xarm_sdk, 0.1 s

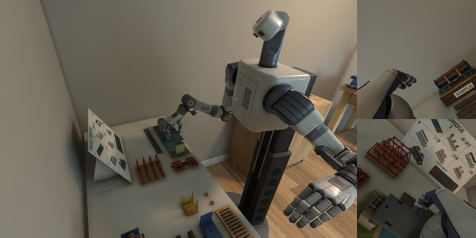R 421 -232 103, 0 0 -100, 96 27 0, 52, tips 15 10 124, 24 77 125, 6 76 125, -10 42 56, -22 42 51. L 209 499 328, 56 14 -82, -79 -21 -58, 96, tips 15 12 123, 21 -106 124, 4 -106 125, -13 -107 122, -28 -104 102. Base. Camera 568 729 778, -16 -85 -51, -98 18 1
right.set_servo_cartesian([420.8, -231.5, 102.6, 179.8, 0.3, 105.4])
right.set_gripper_position(459)
right.move_thumb(15.4, 9.7, 124.3)
right.move_index(23.6, 76.6, 125.2)
right.move_middle(6.5, 76.3, 125.2)
right.move_ring(-10.0, 42.1, 56.3)
right.move_little(-21.8, 41.6, 50.9)
left.set_servo_cartesian([209.0, 499.0, 327.8, -144.8, -0.2, -75.5])
left.set_gripper_position(850)
left.move_thumb(15.0, 12.0, 123.1)
left.move_index(21.1, -105.7, 124.2)
left.move_middle(4.0, -106.2, 125.3)
left.move_ring(-12.6, -106.9, 121.5)
left.move_little(-28.1, -104.4, 102.2)
base.move(0.0, 0.0, 0.0)

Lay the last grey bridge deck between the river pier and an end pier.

right.set_servo_cartesian([421.6, -232.1, 98.6, 179.8, 0.3, 105.3])
right.set_gripper_position(328)
right.move_thumb(16.2, 31.0, 121.5)
right.move_index(22.6, 66.0, 123.4)
right.move_middle(6.2, 64.7, 122.2)
right.move_ring(-10.1, 42.2, 56.0)
right.move_little(-21.5, 41.7, 50.8)
left.set_servo_cartesian([208.9, 498.9, 327.8, -144.8, -0.2, -75.5])
base.move(0.1, -0.2, 0.0)
